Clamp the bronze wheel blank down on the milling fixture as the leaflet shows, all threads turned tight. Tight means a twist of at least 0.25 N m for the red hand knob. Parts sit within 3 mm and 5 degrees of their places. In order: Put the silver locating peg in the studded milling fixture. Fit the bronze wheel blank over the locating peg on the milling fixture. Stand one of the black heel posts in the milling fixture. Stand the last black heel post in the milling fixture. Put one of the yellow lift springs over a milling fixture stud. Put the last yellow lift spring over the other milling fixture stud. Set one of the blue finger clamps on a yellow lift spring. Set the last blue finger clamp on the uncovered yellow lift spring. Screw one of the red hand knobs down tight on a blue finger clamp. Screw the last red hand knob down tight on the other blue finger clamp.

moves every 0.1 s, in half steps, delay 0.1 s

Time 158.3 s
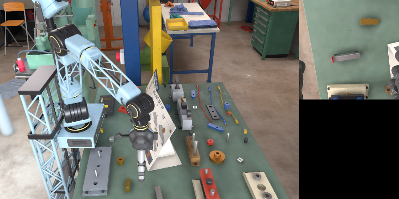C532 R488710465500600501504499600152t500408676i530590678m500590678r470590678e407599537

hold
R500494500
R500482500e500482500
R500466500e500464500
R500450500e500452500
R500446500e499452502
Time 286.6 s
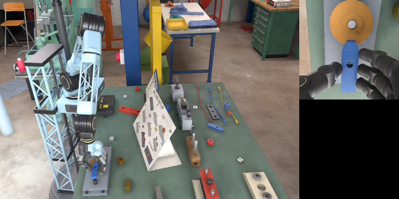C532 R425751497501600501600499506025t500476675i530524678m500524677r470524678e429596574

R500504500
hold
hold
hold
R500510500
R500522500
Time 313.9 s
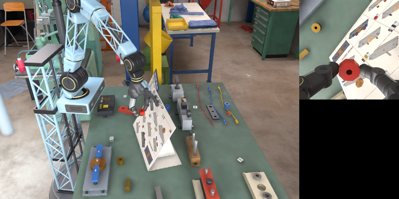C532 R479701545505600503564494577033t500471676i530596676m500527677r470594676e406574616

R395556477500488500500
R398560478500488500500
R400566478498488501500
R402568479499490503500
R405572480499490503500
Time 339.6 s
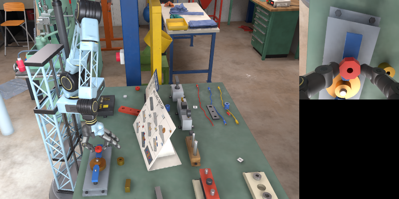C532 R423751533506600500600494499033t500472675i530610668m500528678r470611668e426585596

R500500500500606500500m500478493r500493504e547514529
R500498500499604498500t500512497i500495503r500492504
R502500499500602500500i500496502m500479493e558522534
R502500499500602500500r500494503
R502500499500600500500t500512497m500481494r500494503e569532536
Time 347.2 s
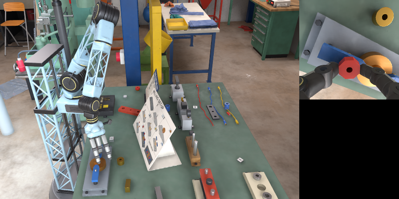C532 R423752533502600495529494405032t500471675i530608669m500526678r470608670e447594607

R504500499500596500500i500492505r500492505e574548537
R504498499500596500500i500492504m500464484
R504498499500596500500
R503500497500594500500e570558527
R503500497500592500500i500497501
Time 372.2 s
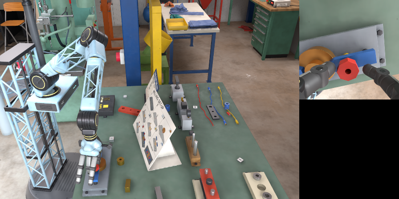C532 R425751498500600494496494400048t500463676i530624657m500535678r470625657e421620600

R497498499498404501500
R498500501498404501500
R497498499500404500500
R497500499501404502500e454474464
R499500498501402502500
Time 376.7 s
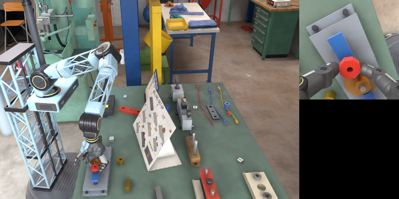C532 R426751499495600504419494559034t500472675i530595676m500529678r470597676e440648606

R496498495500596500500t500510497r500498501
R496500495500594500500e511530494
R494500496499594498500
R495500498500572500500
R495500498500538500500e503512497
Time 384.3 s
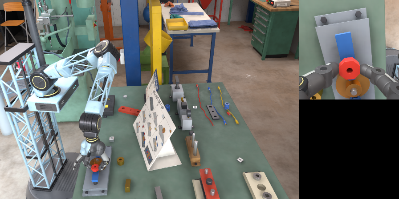C532 R425751498494600503408494540033t500471675i530594676m500528678r470594676e439647606

R499500496500596500500m500485495
R499500496500596500500t500507498m500486496e512534493
R497500497500596500500t500506498m500487496
R497500497500596500500e509526495
R497500499500582500500m500487496
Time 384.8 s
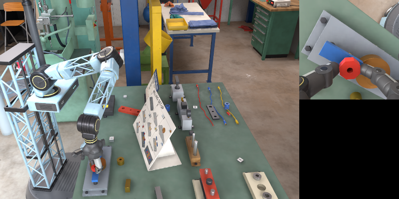C532 R425751498497600505460494591034t500471676i530594676m500528678r470594676e442654605

R497500499500548500500
hold
Rm500488497
Rm500487496
Rm500488496
Rt500502500m500495499
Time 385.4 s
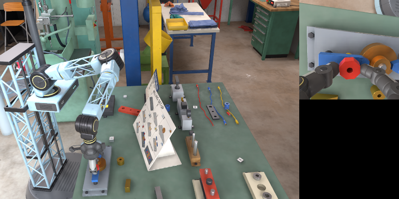C532 R425751498499600506488494599034t500471675i530594676m500528678r470594676e442655605

R499500498500496500500t500499500m500501500
R499500498500494500500
R500500500500492500500t500499500
R500500500500466500500t500499500m500500499e498496501
R500500500500434500500t500497500m500501500
R500500500500412500500t500493500i500507497m500505500r500507497e494482500
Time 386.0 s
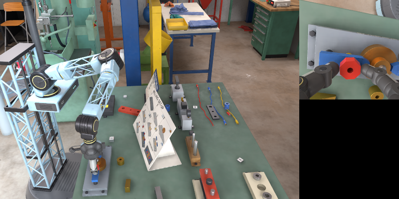C532 R425751498498600506472494596038t500470676i530594676m500531678r470594676e442654605

R500500500500406500500t500494500i500518490m500505500r500518490
R501500502500404500500i500520489m500503500r500520489e491474505
R501500502500406500500i500519488r500519488
R499498503500406500500i500514490m500499500r500514490e489470506
R501500502500406500500i500509493r500509493
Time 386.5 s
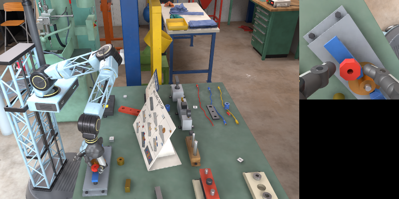C532 R425751498495600503408494538048t500464676i530619662m500535679r470619662e439647606

R501500502498406501500r500505495
R501500502498408501500i500503497r500503497e482464504
R498498501498406501500r500504496
R500498500501406502500r500505496
R500498500501406502500e474456495
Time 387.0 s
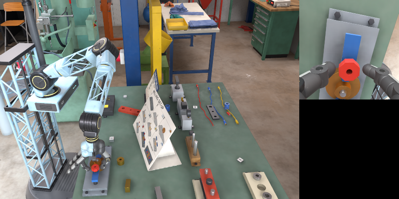C532 R425751498495600498406494466048t500463676i530624657m500535679r470621660e434637606

R499500503500408500500
R499500503500406500500r500501499e471456492
R498498501500406500500
R497498499498406501500
R500498500500408500500e459454481
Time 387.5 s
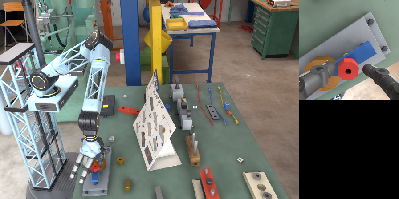C532 R425751498497600495460494408048t500463676i530625657m500535679r470625657e426625603

R498498501500408500500
R500500500500406500500
R498500501500406500500e455460472
R497498499500406500500
R500500500500404500500
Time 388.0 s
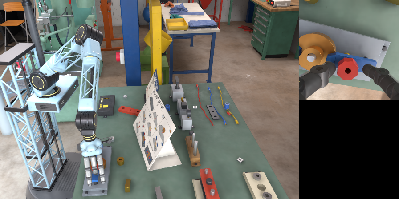C532 R425751498503600495547494412048t500463676i530625657m500535679r470625657e415615596

R497500499500402500500e453470464
R497498499500402500500
R500498500500402500500
R499500498500402500500
R497500499500400500500m500499500e460486466
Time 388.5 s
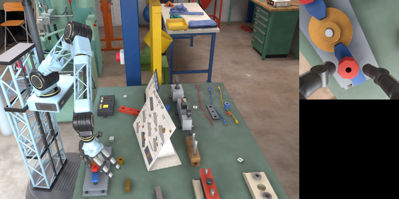C532 R425751498506600499597494478048t500463676i530625657m500535679r470625657e403609587

R499500498500398500500t500504500m500495500
R502500499500396500500t500505500m500494500
R499498498500396500500m500494500
R499498498500394500500t500505500m500495500e467496470
R500500500500400500500t500501500m500497499
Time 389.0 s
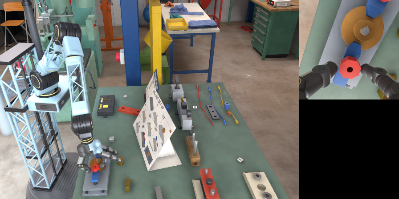C532 R425751498505600503583494556039t500468676i530625657m500531679r470625657e393606578

R500500500500434500500t500505499i500497502m500489497r500497502
R498500501500476500500t500510497i500493506m500481493r500494505
R497500499500534500500t500513496i500493506m500475491r500493506
R497500499500580500500i500492506m500477492r500492506
R496498500500606500500t500512496i500492506m500476492r500492506e535504532
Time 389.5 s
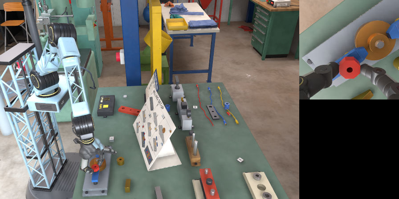C532 R425751498504600505567494574034t500472675i530618662m500528678r470619662e393606578

R496498501500612500500i500492506r500492506
R498498501500610500500i500492505r500492505
R498498501500608500500i500492505m500477493r500492505e544512537
R501498502500606500500i500492505r500492505
R501498502499602498500t500511497i500492505m500478493r500492505
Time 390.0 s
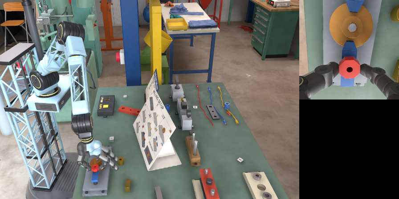C532 R425751498506600500599494490033t500471675i530606670m500528678r470607670e403609586

R501500502499600498500i500492504m500480493r500492505e546520538
R501500502500598500500t500511497m500481494r500494503
R503500501500596500500t500510497i500496502m500482494r500497501
R503500501500596500500i500497501m500483494e547532536
R503500501500594500500t500510497i500497501m500484495r500498501
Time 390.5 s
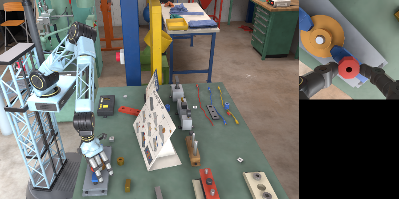C532 R425751498504600495557494418033t500470675i530597675m500527678r470597675e414615595

R504500500500594500500m500485495r500497501
R504500499499594498500e548542531
R504500499499594498500m500484495
R506500498500592500500t500511497
R506500498500592500500t500512497
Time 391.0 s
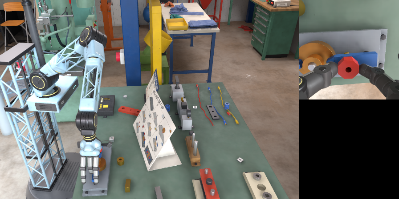C532 R425752498499600494479494402034t500469675i530594676m500526678r470594676e425625602

R506500498500592500500e542550521
R506500498498592501500
R505500496498590501500
R504500494500590500500e528546507
R504500494500592500500t500510497m500485495
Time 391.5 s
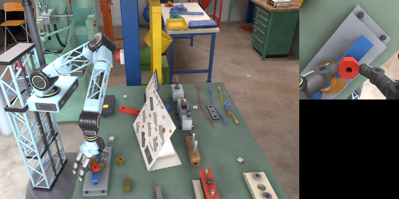C532 R425752499494600497412494453034t500470675i530594676m500527678r470594676e434636606

R504500494500594500500e526548501
R502500493499594498500t500509498m500486495
R502500493499594498500m500485495e519542495
R500500494500596500500m500484495
R500500494500596500500
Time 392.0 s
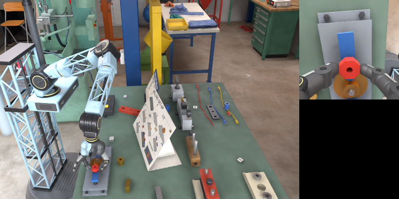C532 R425752499494600502403494525034t500471675i530594676m500528678r470594676e440647607

R498500494500596500500e512536491
R498500494500594500500
R498502494500594500500
R496500495499596498500e507526491
R494500496500594500500t500506498m500485495
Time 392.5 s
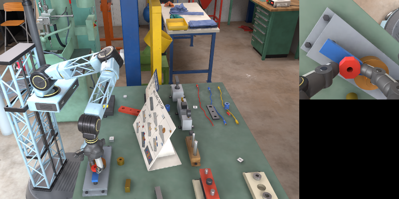C532 R426752498497600505453494588034t500471675i530594676m500529679r470594676e442654606

R497500497500566500500
R497500497502530499500
Rt500507498
Rt500508498m500484495
Rm500483495
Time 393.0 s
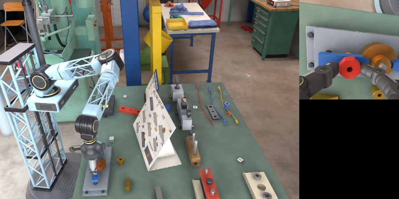C532 R426752498499600506489494599034t500471675i530594676m500529678r470594676e442656605

R495500498500498500500t500505498m500490497
R495500498500496500500t500501500m500498500
R496500500500494500500t500499500m500501500
R497500499500494500500t500499500
R497500499500480500500t500499500m500500499e500502500
R497500499500448500500t500498500m500501500
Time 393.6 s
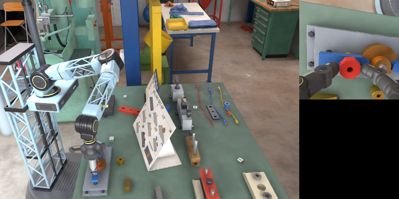C532 R425751498499600506483494598038t500470676i530594676m500531679r470594676e442656605

R500502500500420500500t500496500m500503500
R500500500500408500500t500494500i500514493m500505500r500514493e493476503
R500500500498406501500i500520489m500503499r500517491
R501500502499404503500i500520488r500517490
R501498502500404500500t500498500i500516489r500516489e490470508
